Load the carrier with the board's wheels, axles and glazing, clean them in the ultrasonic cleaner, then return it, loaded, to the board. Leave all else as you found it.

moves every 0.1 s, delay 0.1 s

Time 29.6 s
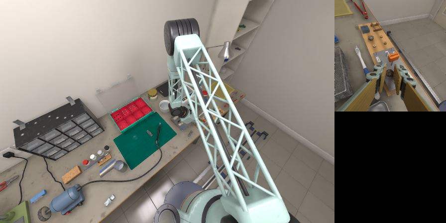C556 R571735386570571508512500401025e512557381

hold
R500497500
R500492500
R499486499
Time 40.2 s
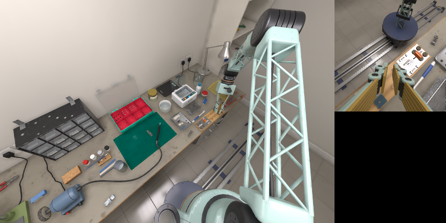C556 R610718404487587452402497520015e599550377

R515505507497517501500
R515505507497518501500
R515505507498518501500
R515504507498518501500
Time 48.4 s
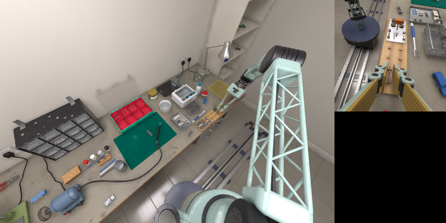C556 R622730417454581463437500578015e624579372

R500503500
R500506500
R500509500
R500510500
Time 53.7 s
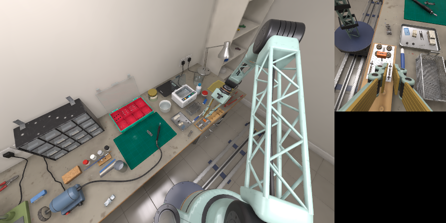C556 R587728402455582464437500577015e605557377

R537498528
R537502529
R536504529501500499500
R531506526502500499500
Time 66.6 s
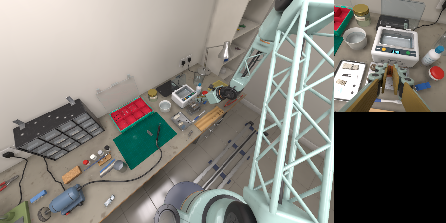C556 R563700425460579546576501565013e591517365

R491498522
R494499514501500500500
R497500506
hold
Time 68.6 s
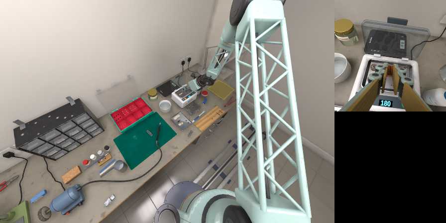C556 R539708459461579548577500563013e568530376

R501519499
R501516499
R500512500
R500508500
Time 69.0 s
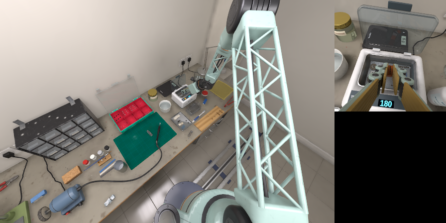C556 R540716459461578548578500563013e569537379

R500504500
hold
hold
R500500500500500500522
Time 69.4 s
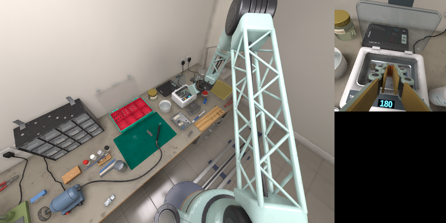C556 R540717459461579548578500563013e569539380

hold
hold
hold
hold
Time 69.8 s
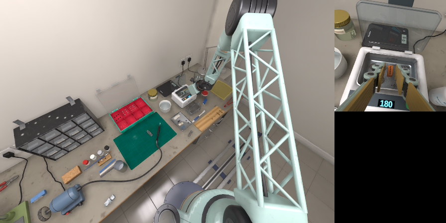C556 R540717459461579548578500563035e568539380

hold
R500499500
R500495500
R500490500
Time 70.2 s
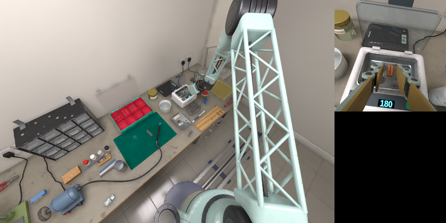C556 R540717459461578548578500563035e569539380

R500483500
R499478500499500500533
R497472502499500499500
R495467506499500499500
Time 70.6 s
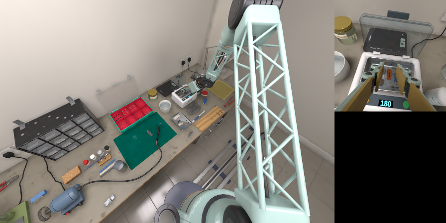C556 R539709459461579548578500563039e568533377

R492461509498500499500
R490456512498500499500
R489455514498499498500
R488459515498499498500
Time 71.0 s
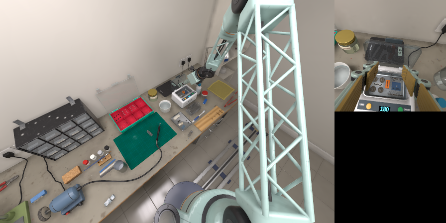C556 R535689464463581546578499563068e562516370

R484468520498500499500
R481477523
R481487525
R482493522
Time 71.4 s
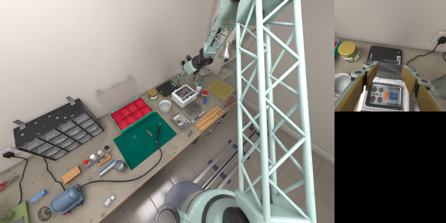C556 R529678472464582544578500563068e558511367

R486497516
R491499511
hold
R499500502
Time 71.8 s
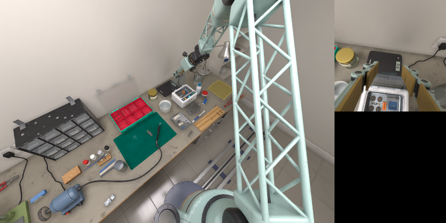C556 R524677478464582544578500563068e553514369

hold
hold
R500503500500500500500
R500506500
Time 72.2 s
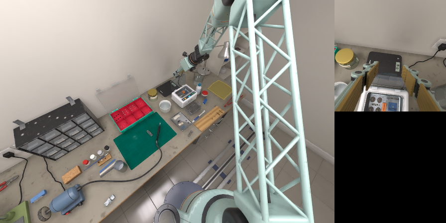C556 R524677479464582545578500563068e553514369

R500509500
R500510500
R500508500
R500506500
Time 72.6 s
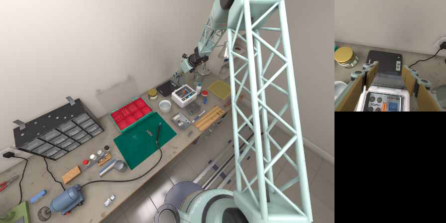C556 R524681478464582545578500563068e553516370

hold
hold
hold
R500500500500500500478
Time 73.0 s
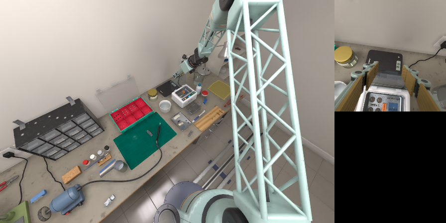C556 R524682478464582545578500563068e553517371

hold
hold
hold
hold
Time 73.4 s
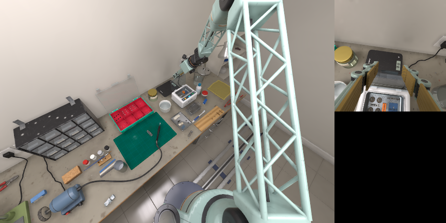C556 R524682478464582545578500563068e553517371

hold
hold
hold
R501500500500500500494
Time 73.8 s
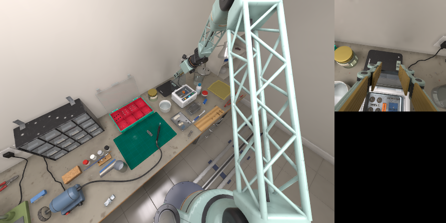C556 R524682478464582545578500563049e553517371

R503499497
R505498494501500501500
R509497489502500501500
R514497483501500501500
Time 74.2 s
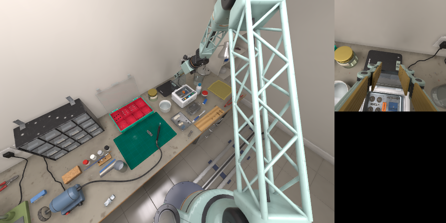C556 R525681477463580547578500563049e555517371

R518499478501500502500
R520502475502500502500
R522506472502499502500
R522510472501499502500
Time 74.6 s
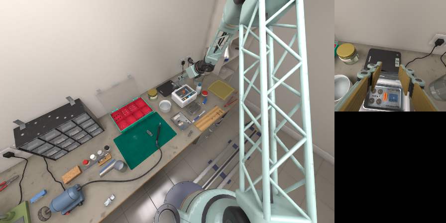C556 R533681467460576552579499562049e561513368

R520514474501499503500
R519517476502499503500
R518522477502499503500
R517525479502499503500
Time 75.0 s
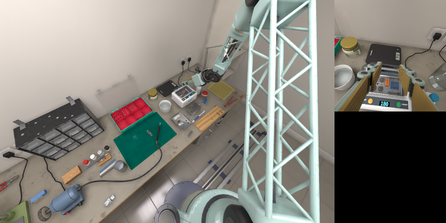C556 R543688455457571556578499562049e574516369

R515528481503499503500
R513530484503499504500
R510531487503499504500
R508530491503499503500
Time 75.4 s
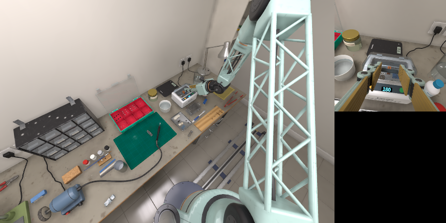C556 R548698448453566559578500562049e581525372

R505525494502500502500
R503520497501500502500
R501514498501499501500
R501510499500499501500
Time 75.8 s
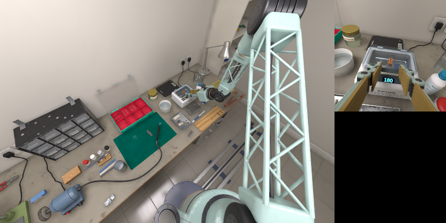C556 R551708445451562562578500562049e587538376

R500505500
hold
hold
R500500500500500500512
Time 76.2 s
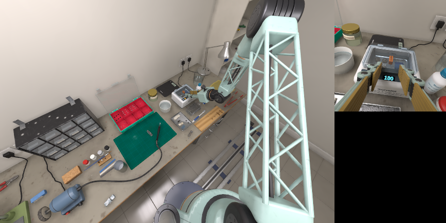C556 R551710445451562561578500563049e589541377

hold
hold
hold
hold
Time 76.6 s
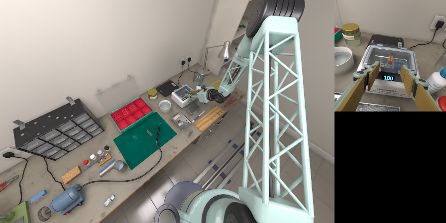C556 R551710445451562561578500563061e589541377

R501497497
R504494496500500500460
R510491497500500500460
R514490501499500499460
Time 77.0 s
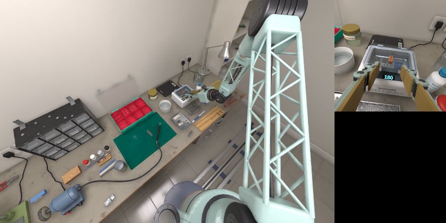C556 R552708444451562562578500563056e589539376

R516493508498500499460
R516497514498500499464
R515502516
R513503514499500499500
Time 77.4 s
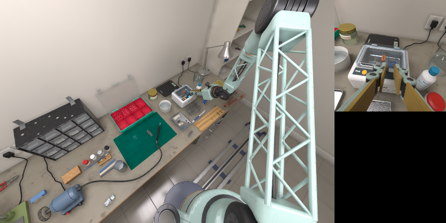C556 R559706448451563560578500563021e593536374

R507506509
R501507505
R499505502
hold
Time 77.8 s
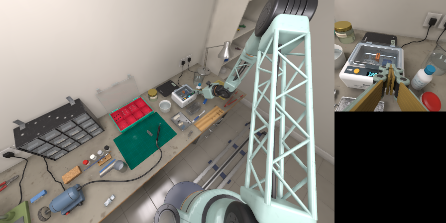C556 R562708452452564559578500563000e595539374

hold
R500502500
R499505500
R500508500
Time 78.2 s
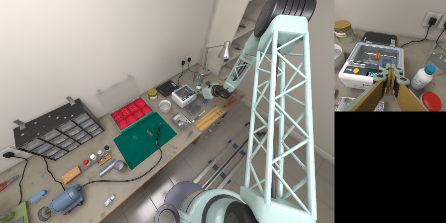C556 R561709452452564560578500563000e594540375

R500508501
R500508501
R499507500
hold
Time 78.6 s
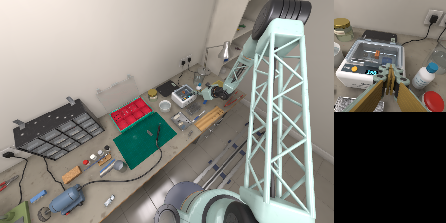C556 R561712452452564560578500563000e595543376

R500501499
R500496499
R500490498
R497484494
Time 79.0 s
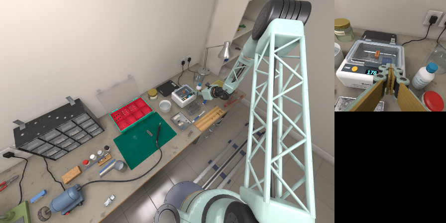C556 R561710451452564560578500562000e595541375

R493482491500500500540
R485487487501500500540
R479496483501500501540
R481502485501500502540
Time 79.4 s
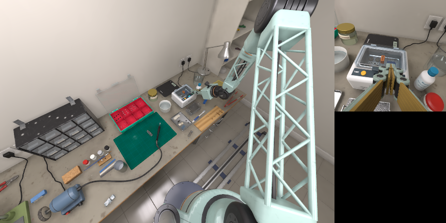C556 R557705447452564561578499562003e592536374

R488502489502499502540
R495501495501499501540
R499501499500499501530
hold
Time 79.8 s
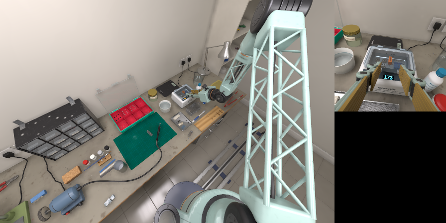C556 R552706443452562562578499562059e589536375

hold
hold
hold
hold
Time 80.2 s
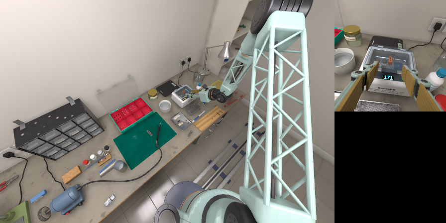C556 R552706443451562562578500563068e590537375

hold
hold
hold
hold
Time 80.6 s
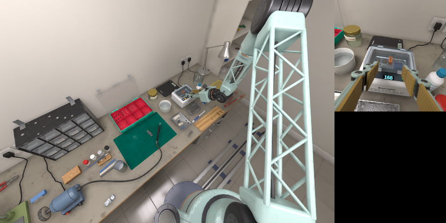C556 R552706443451562561578500563068e590537375

hold
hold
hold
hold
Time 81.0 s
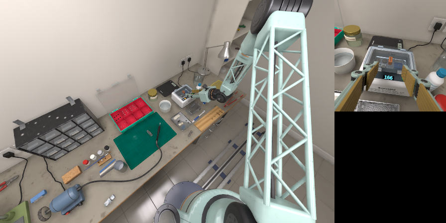C556 R552706443451562561578500563068e590537375

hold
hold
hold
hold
